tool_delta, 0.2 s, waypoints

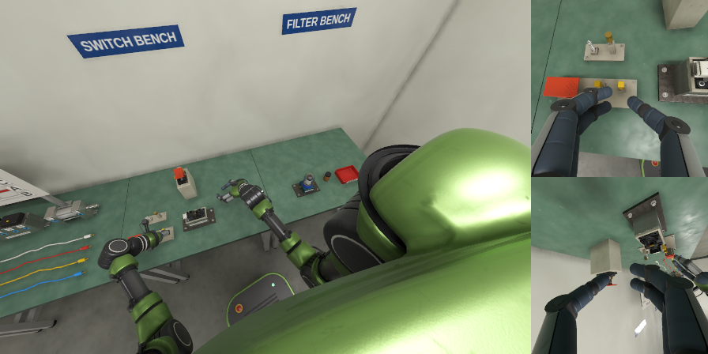R -211 751 438, -80 58 16, -20 -1 -98, 27, tips 0 -22 145, 12 22 146, -12 22 147. L -501 828 261, -28 83 49, 94 15 30, 20, tips 0 19 145, 12 -18 147, -12 -18 147. Base. Camera 1732, 0 82 58, 100 0 0

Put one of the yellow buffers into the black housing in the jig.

R500500500500500500503t500499501i500501501m500502501 L500503525508533534500t500500500i500500500m500500500 B500500500
